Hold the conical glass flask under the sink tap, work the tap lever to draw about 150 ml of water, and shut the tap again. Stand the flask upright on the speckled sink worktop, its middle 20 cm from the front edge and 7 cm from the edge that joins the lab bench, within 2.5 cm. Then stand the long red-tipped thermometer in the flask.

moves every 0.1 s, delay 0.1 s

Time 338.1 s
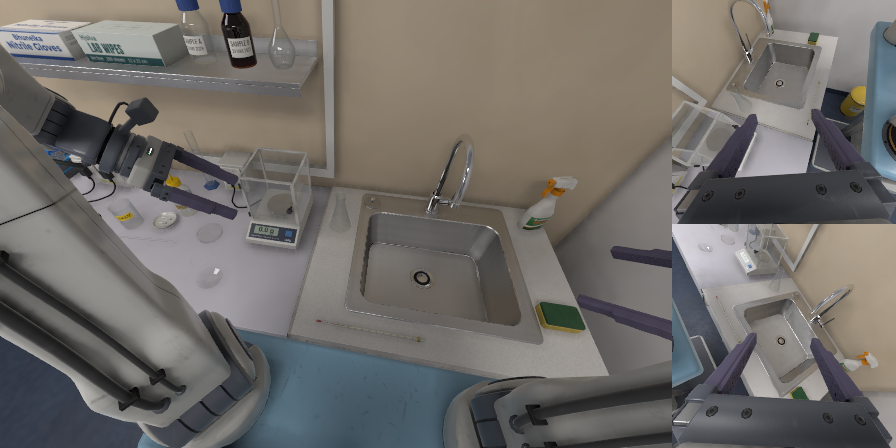C549 R591579297464562569569468565080e551501251 L456580337572567517522501402080e452502277

hold
R501501503 L502502502500499500500
R503503508500501501500 L504506506500498499500
R507507518499503502500 L510514514501495498500
R511511529499505503500 L516524524502491497500
R515516541498507504500 L523533533502488497500
R519520551498508505500 L527539539502485496500
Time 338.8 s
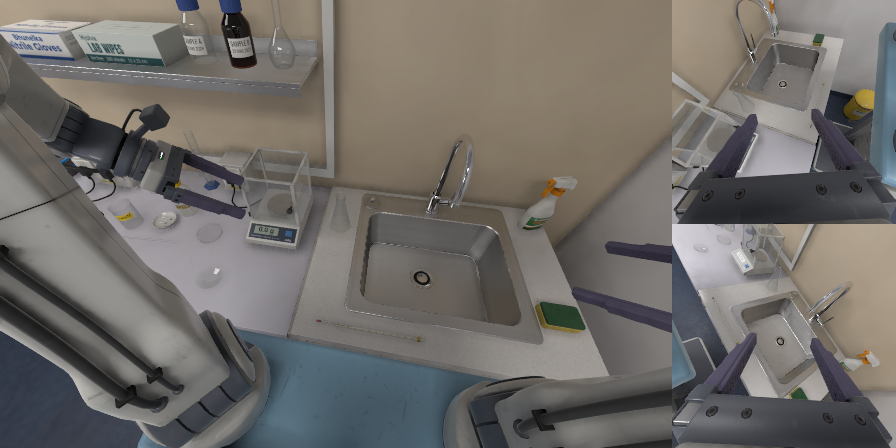C549 R593581301464562570571470563080e554501252 L459584341573566521526502404080e452503279

R521522557498509505500 L530543543503484496500
R522523559498510505500 L531545545503483496500
R522523560498510505500 L531546545503483496500
R522523560497511505500 L531546545503482496500
R523524561497511505500 L531546545503482495500
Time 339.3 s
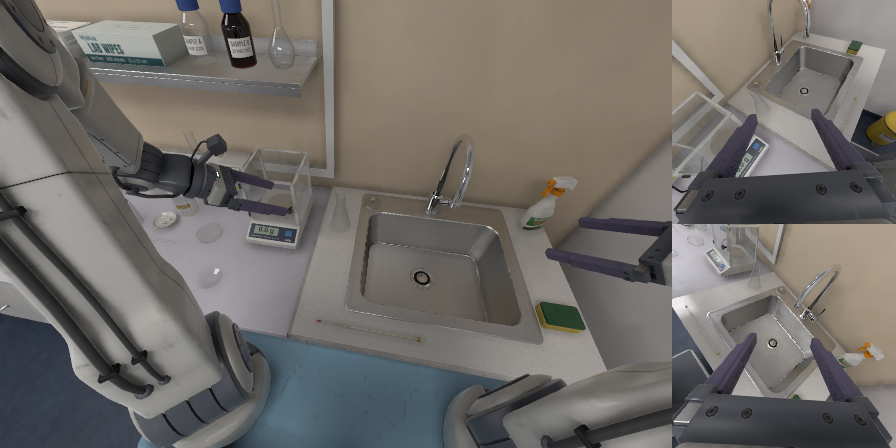C549 R601590323468562571580478555080e568503258 L471601358570560538546503411080e448506292

R523524561498511506500 L530546545503482495500
R523524561498510506500 L530547545503482496500
R523524561498510506500 L529547546503482496500
R522523560498510505500 L529547546503483496500
R522523560498510505500 L529546546503483496500
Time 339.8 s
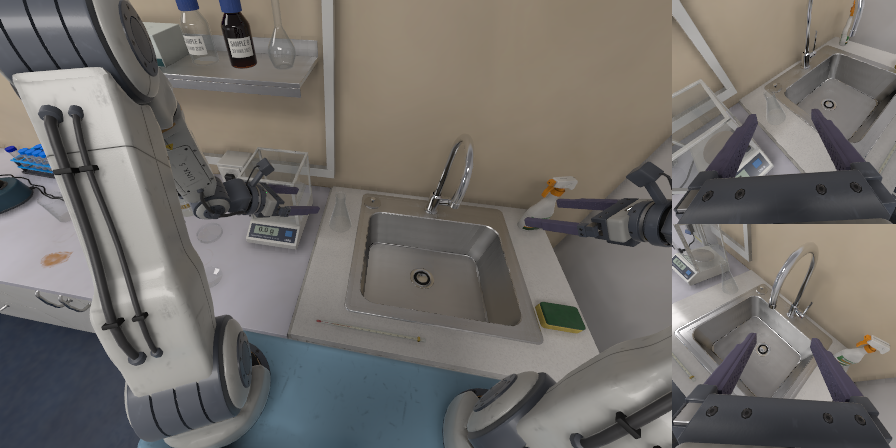C549 R611600350473563573589488543080e584511275 L485621378561553558568502427080e451520319

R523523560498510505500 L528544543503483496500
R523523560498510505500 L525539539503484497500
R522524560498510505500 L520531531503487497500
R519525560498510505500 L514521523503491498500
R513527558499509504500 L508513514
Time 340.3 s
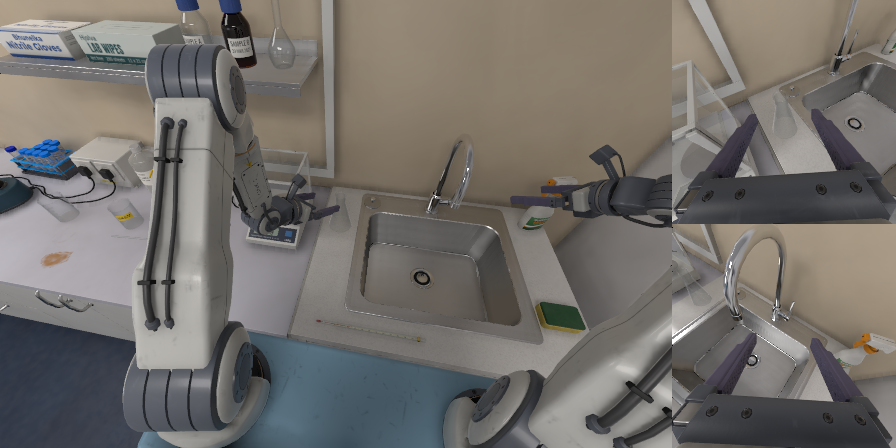C549 R619610375478564574595496531080e593524291 L495638394550548572582500443080e463536335

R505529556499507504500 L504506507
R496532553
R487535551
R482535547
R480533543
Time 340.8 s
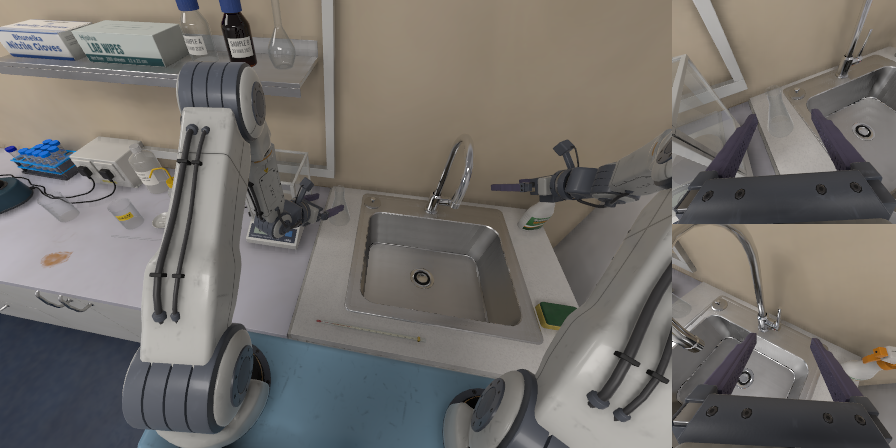C549 R620622395481564574597500525080e595535303 L496640397548547574584500445080e465538336

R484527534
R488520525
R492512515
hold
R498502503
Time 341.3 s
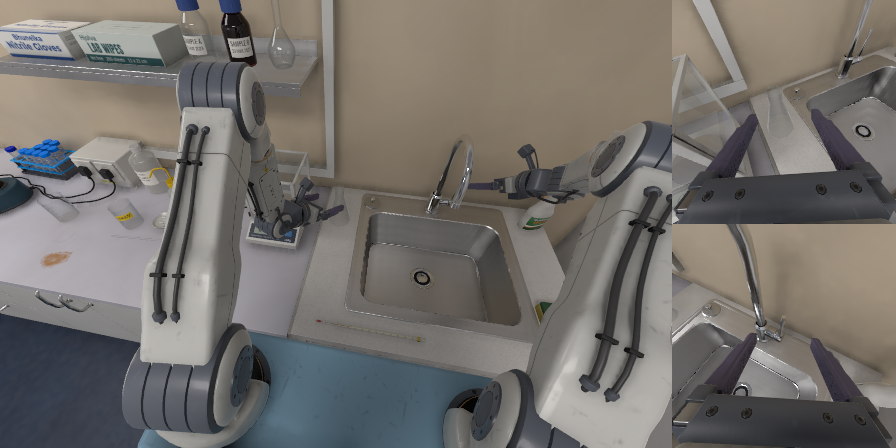C549 R613632408481564574597500524080e593546312 L496640397548547574584500445080e465538336

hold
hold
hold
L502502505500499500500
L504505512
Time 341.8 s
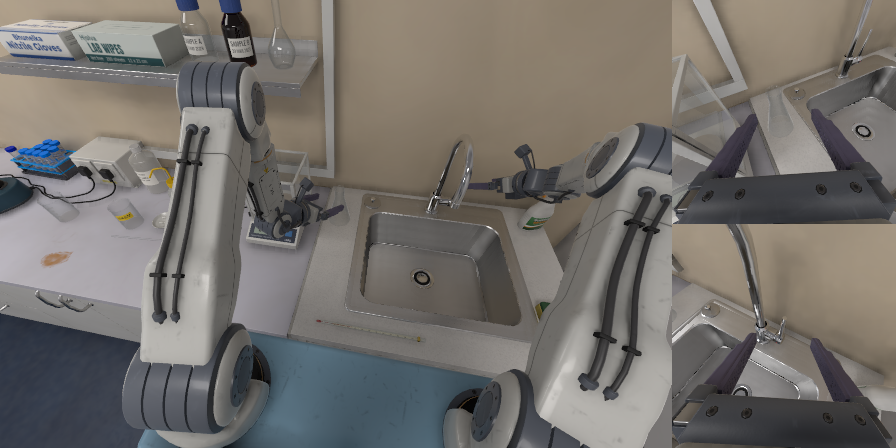C549 R613633409481564574597500524080e593547313 L496640397548547574584500445080e465538336

L508511523500498500500
L510516533500497500497
L513520539500496500500
L514521540500496500491
L514519538
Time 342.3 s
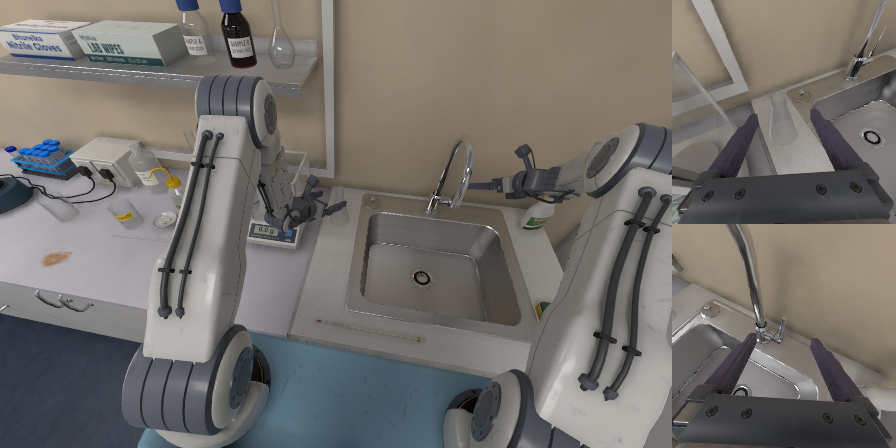C549 R613633409481564574597500524080e593547313 L500645408546547576585500448068e469546341

L515518534500498500491
L515516529
L514515525500499500497
L511512519
L508509514
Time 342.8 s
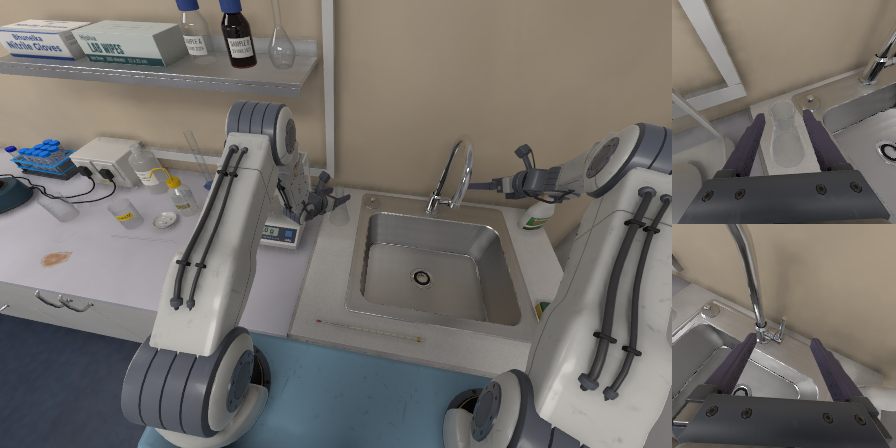C549 R613633409481564574597500524080e593547313 L506652421544547577587500450056e473555344

hold
L502502504
hold
hold
L500500500
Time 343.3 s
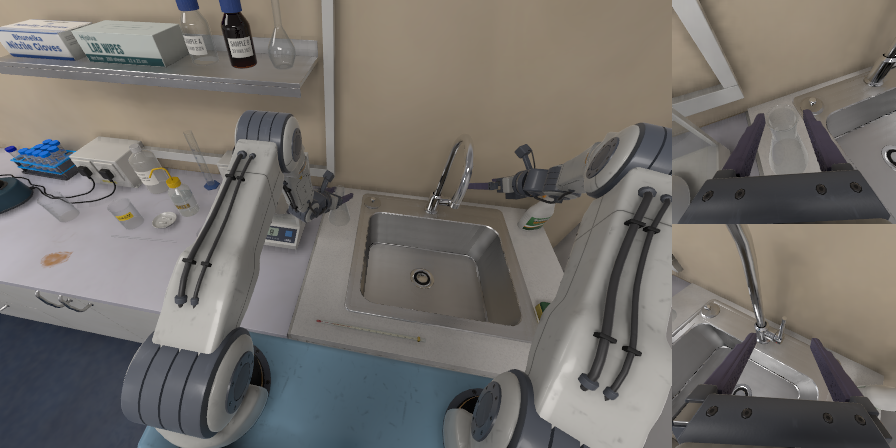C549 R613633409481564574597500524080e593547313 L507654424544547577587500450056e474557345

L500500500500500500460
L500500500500500500460
L500500500500500500460
L500500499500500500490
L500500499500500500490
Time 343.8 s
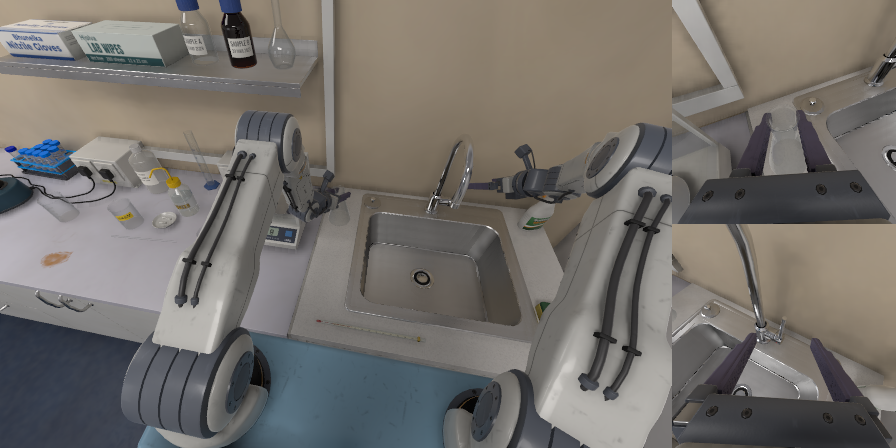C549 R613633409481564574597500524080e593547313 L507654424544547577587500450035e474557345

L500500499500500500490
L500500500
hold
hold
hold
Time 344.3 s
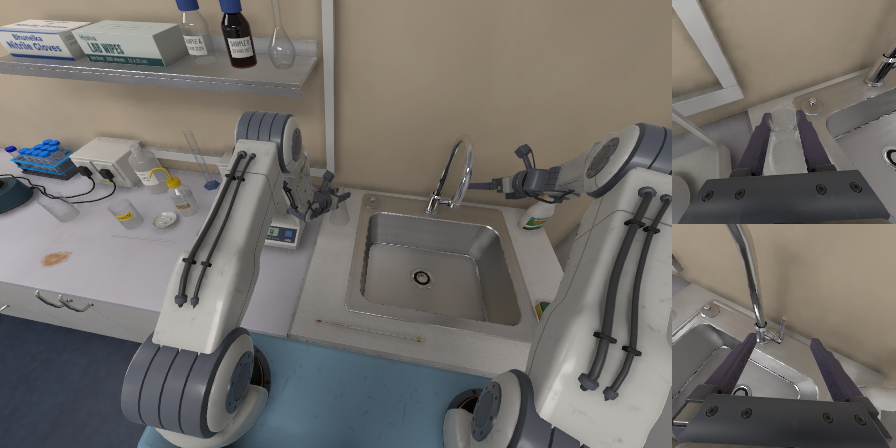C549 R613633409481564574597500524080e593547313 L507654423544547577587500450035e474557345

hold
L500497500
L500494500
L500488500
L501483499500501500500
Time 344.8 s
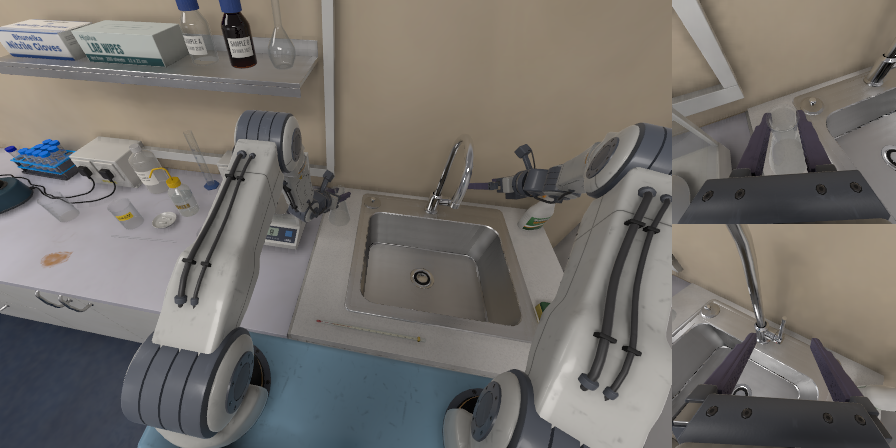C549 R613633409481564574597500524080e593547313 L507653423544547577587500450035e474556344

L506480496500502500500
L513479493500503500500
L526482485500506500500
R500500500500501500495 L537488478500508500500
R499503503 L548493471500511500500
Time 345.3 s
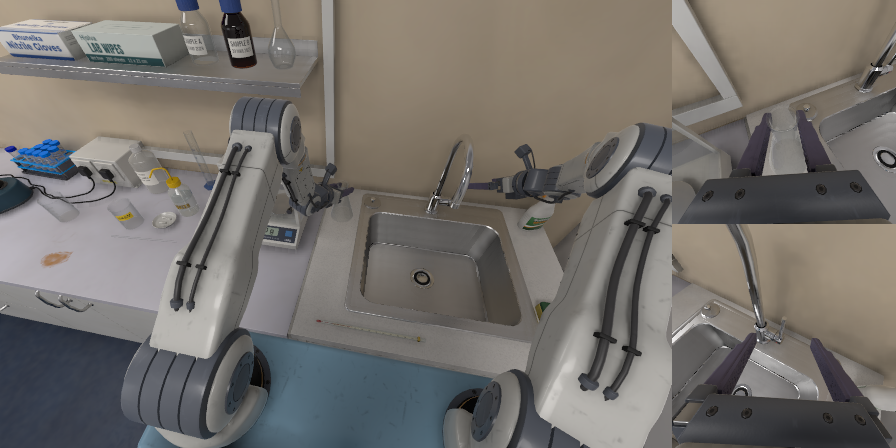C549 R613633409481564574597500524080e593547313 L512646421547547575585500447035e477549341

R498507508500500500486 L555497467500513500500
R496513515 L560499465500514500500
R494519522500500500486 L561500464500514500500
R492524527 L561499463500514499500
R491525529500500500493 L561499463500514499500
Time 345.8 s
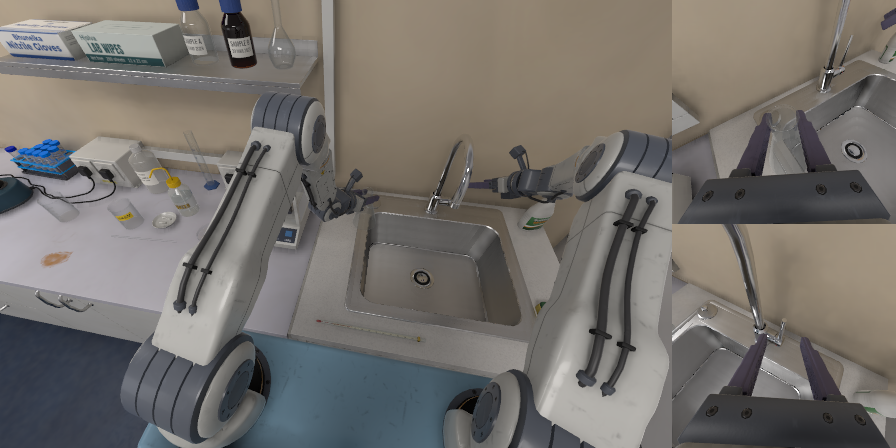C549 R612637414482564574597500524047e592554317 L535645407559547565574500433035e488548337

R492524528 L561499462500515500500
R494522526500500500496 L561500462500515500500
R494520523 L560500462500514500500
R495518521501500500497 L560500463500514500500
R495516519 L559499466500513500500
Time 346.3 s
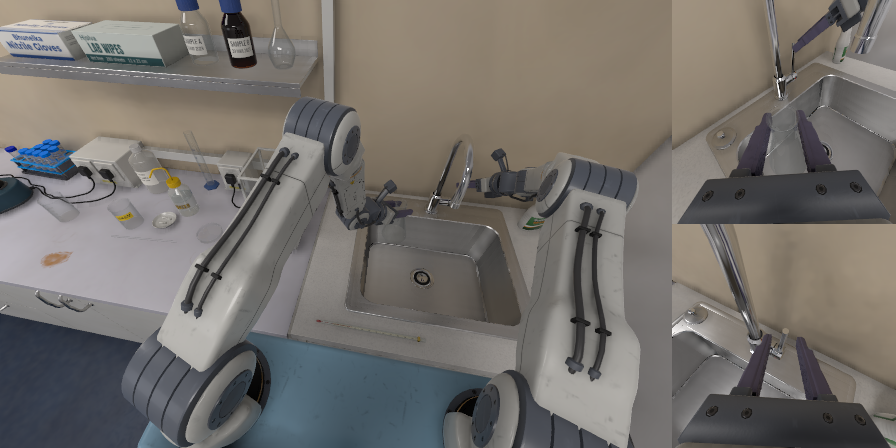C549 R609647425481565574597500524033e591569323 L560645392571547552559500419035e500549331

R496515518 L557499470500512500500
R496512514 L552499479500510500500
R498509510 L546500488500508500500
R499504506 L538499498
R499502503500501500467 L531500506
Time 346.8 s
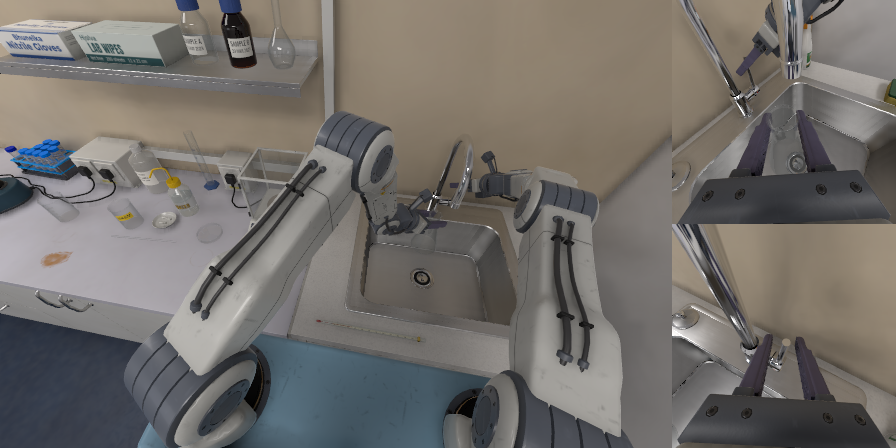C549 R607652431481564575597500524033e589579325 L582645383578547541546500411035e509552327

L522499508
L515499507
hold
hold
hold
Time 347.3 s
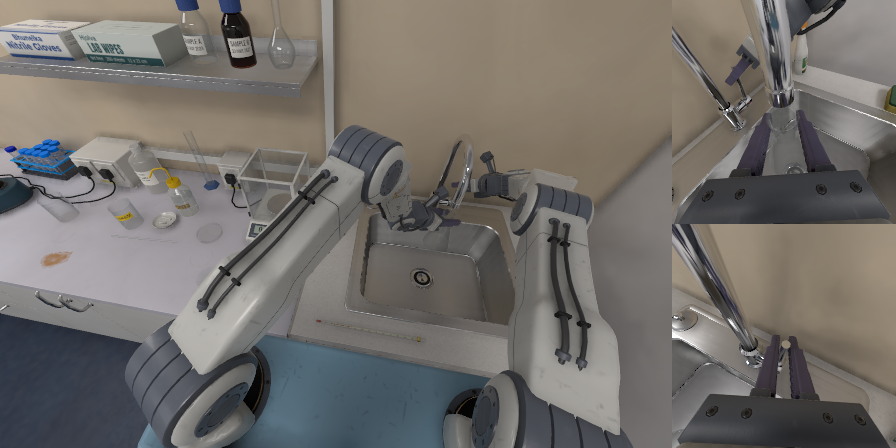C549 R607652431481564575597501523012e589579325 L590645385579547540545500411035e511555327

L500500500
R500499500500499498500
hold
hold
hold
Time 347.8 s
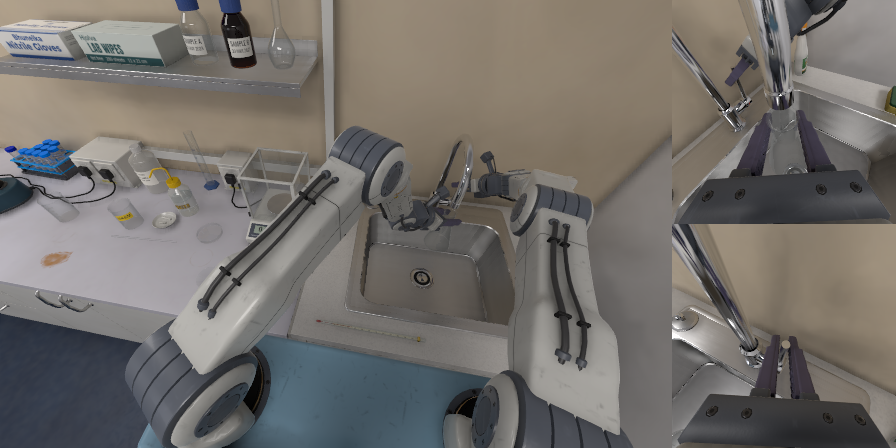C549 R607652431481564575597502523012e589580325 L590645385579547540545500411035e511556327

hold
hold
hold
R500499501
hold
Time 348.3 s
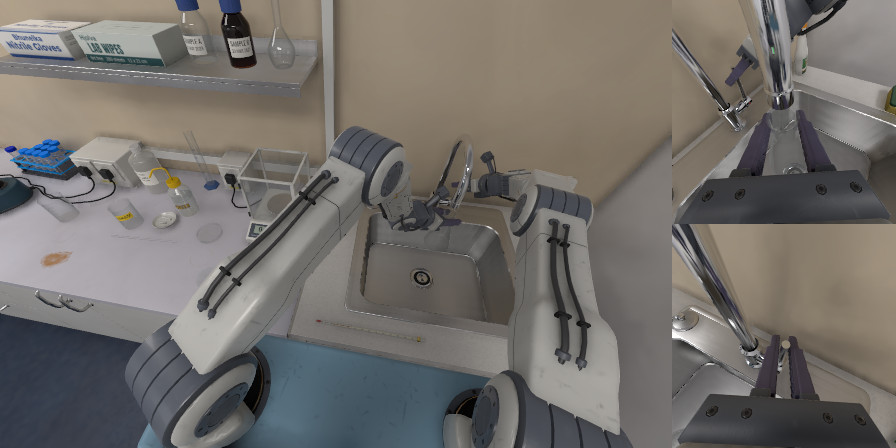C549 R607652431481564575597502524012e589580325 L590645385579547540545500411035e511556327

hold
hold
R498497498506499497500
R497497494512499496500
R496496490518500495500
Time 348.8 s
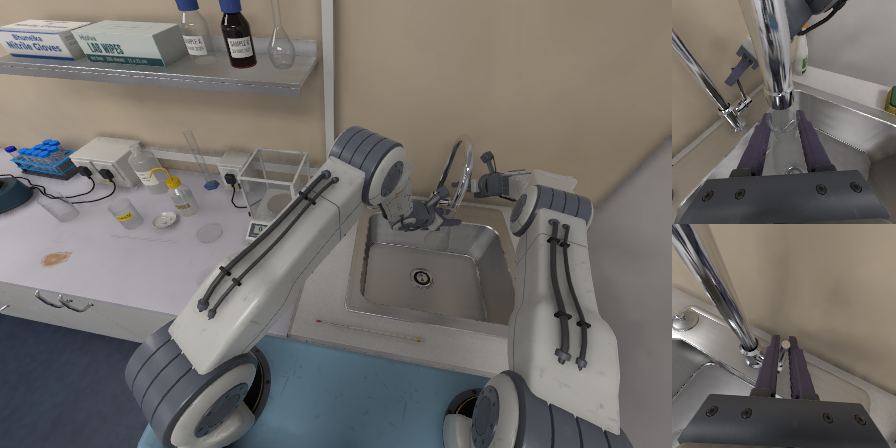C549 R607652431480563575597502524012e590579325 L590645385579547540545500411035e511556327

R497497487520501494500
R497498487520501494500
R498498488517501494500
R498499492512501495500
hold
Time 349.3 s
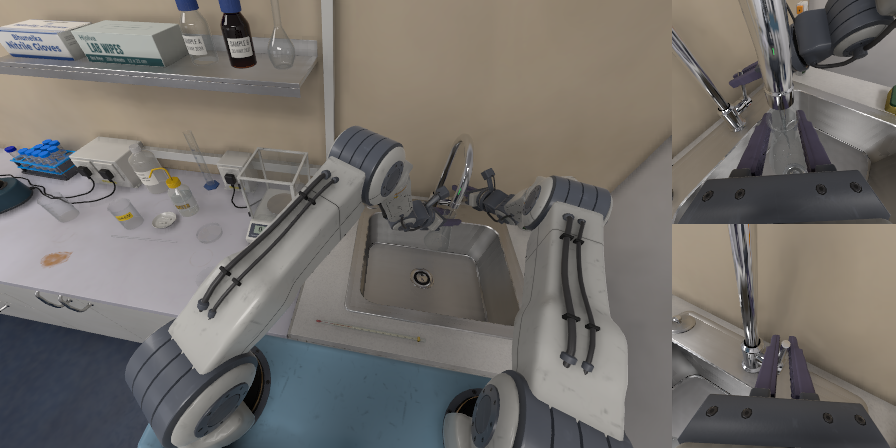C549 R606651427483541590597490522012e591574323 L590645385579547540545500411035e511556327

R499499498
hold
hold
hold
hold
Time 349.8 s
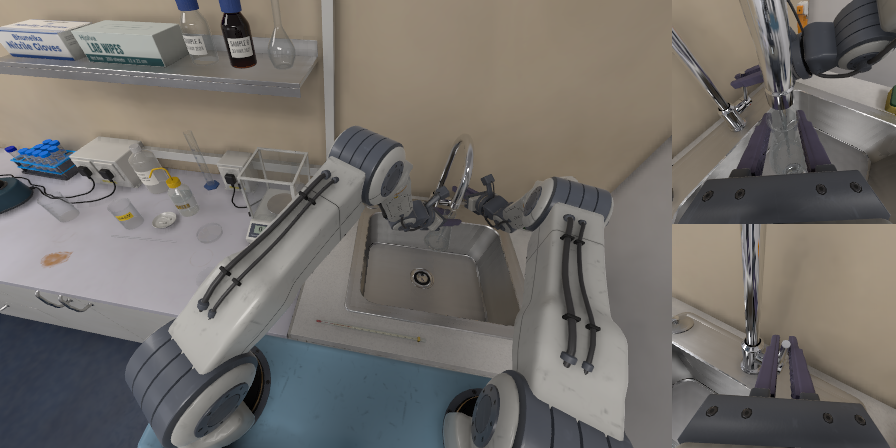C549 R606651426484538591597489522012e592574323 L590645385579547540545500411035e511556327

hold
hold
hold
hold
hold
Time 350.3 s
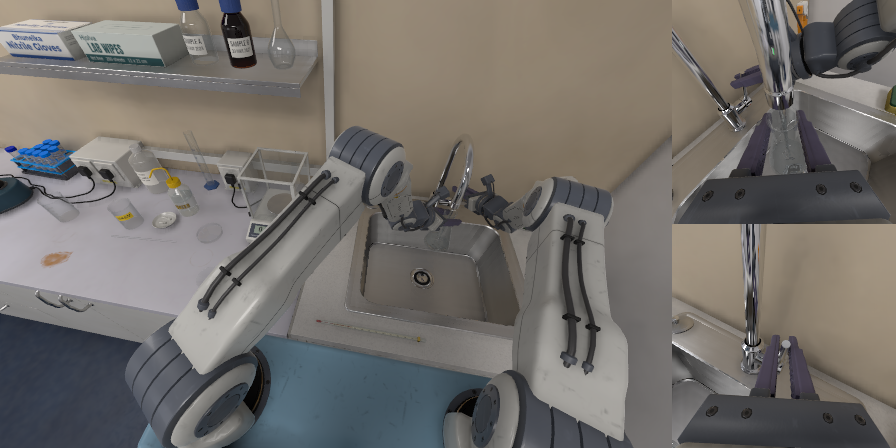C549 R606651426484538591597489522012e592574323 L590645385579547540545500411036e511556327

hold
hold
hold
hold
hold
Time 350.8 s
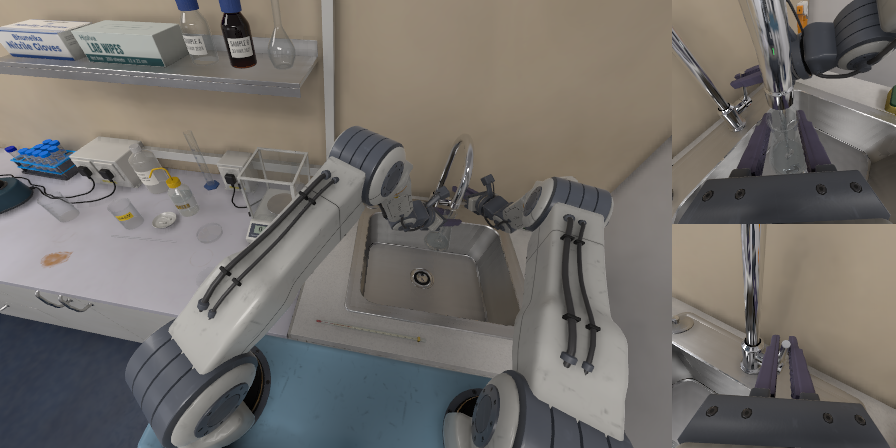C549 R606651426484538591597489522012e592574323 L590645385579547540545500411036e511556327

hold
hold
hold
hold
hold
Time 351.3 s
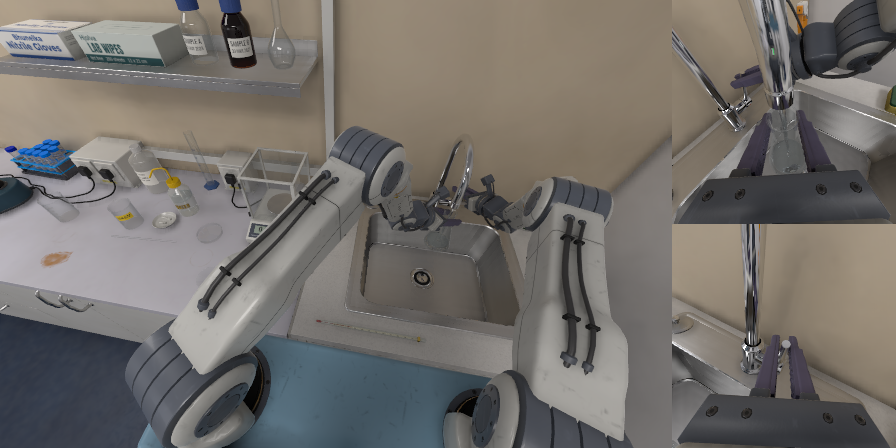C549 R606651426484538591597489522012e592574323 L590645385579547540545500411036e511556327

hold
hold
R499499499500500498500
hold
hold
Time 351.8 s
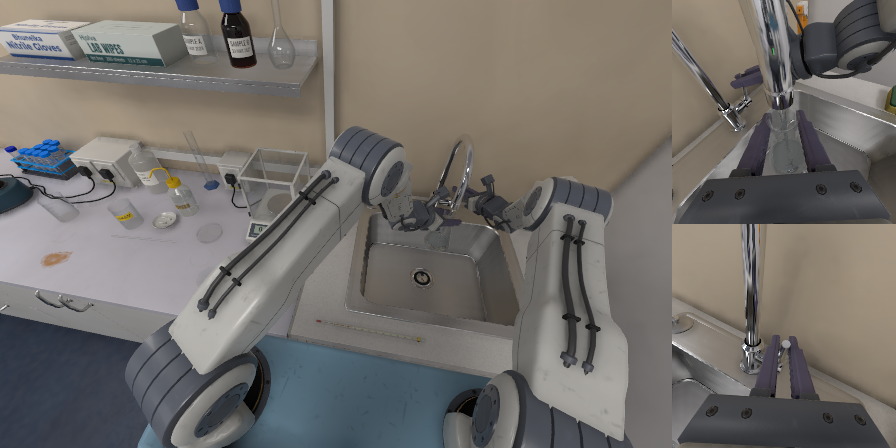C549 R606651426484538591597489522012e592574323 L590645385579547540545500411036e511556327

hold
hold
hold
hold
hold
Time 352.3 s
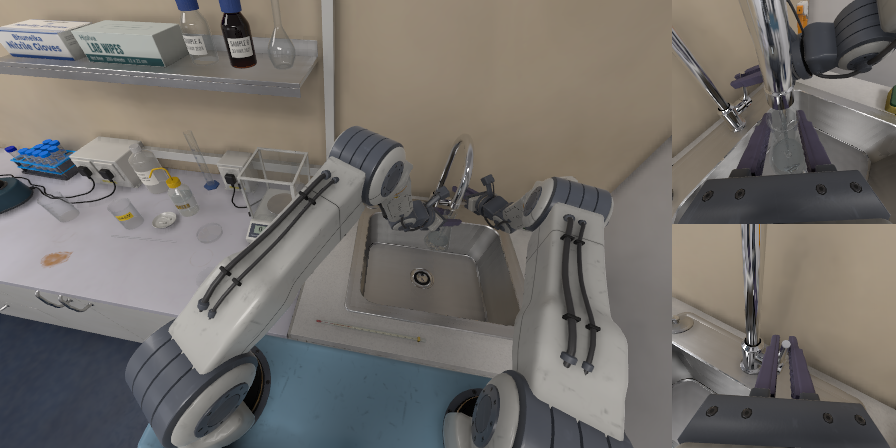C549 R606651426484538591597489522012e592574323 L590645385579547540545500411036e511556327

hold
hold
hold
hold
hold
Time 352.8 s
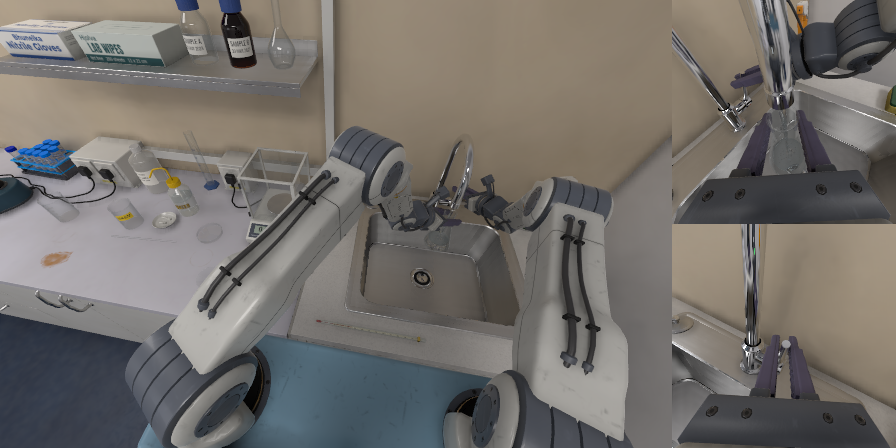C549 R606651426484538591597489522012e592574323 L590645385579547540545500411036e511556327

hold
hold
hold
hold
hold
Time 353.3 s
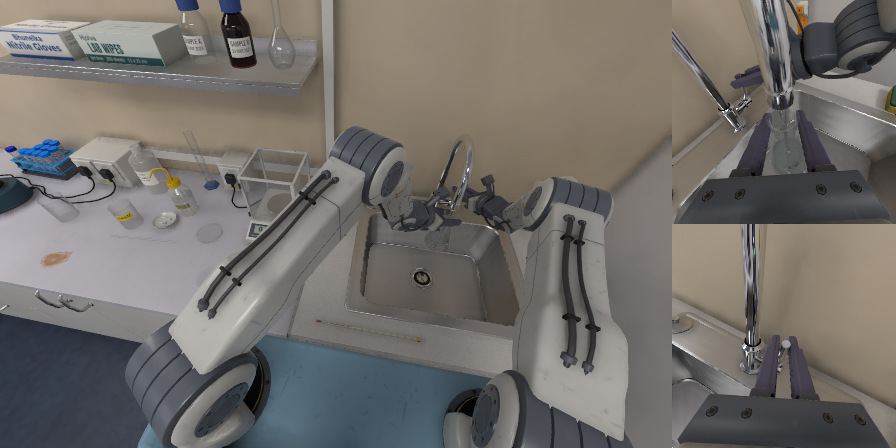C549 R606651426484538591597489522012e592574323 L590645385579547540545500411036e511556327

hold
hold
hold
hold
R499499504492500500500
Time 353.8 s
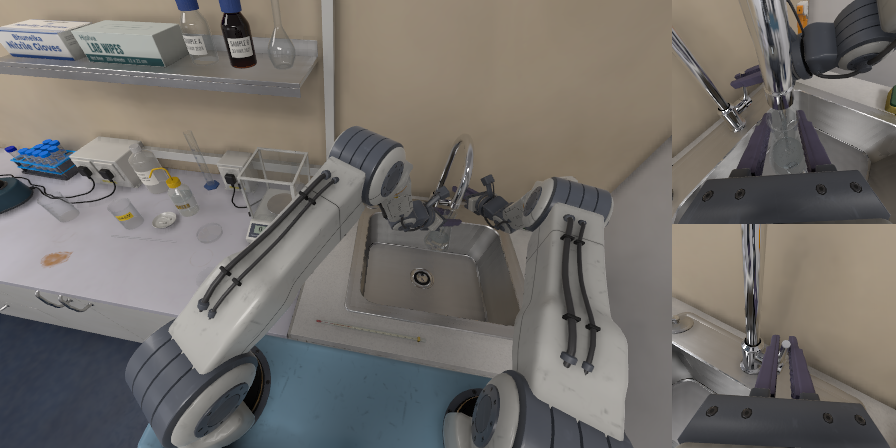C549 R606651426484538591597489522012e592574323 L590645385579547540545500411036e511556327

R500500509484499501500
R501500513479499502500
R502500516479500501500
R503500517483501500500
R503500519487502499500
